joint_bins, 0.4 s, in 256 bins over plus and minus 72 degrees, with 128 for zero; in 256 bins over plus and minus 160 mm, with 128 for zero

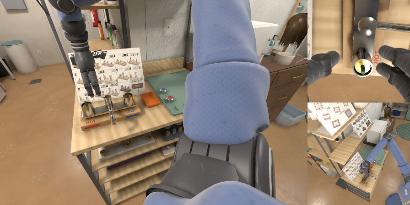R joints -26 137 31 118 -65 33 2, 641 -377 185, 0 -1 -100, -84 55 -1, 60, tips 0 -42 176, 15 41 178, -15 41 178. Torso joints 551. Base. Head -56 37. Camera 103 -78 521, 44 -66 -61, -83 -56 0

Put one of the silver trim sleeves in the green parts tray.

116 130 141 127 125 125 135 102 128 128 128 128 128 128 128 128 128 128 128 128 128 128 128
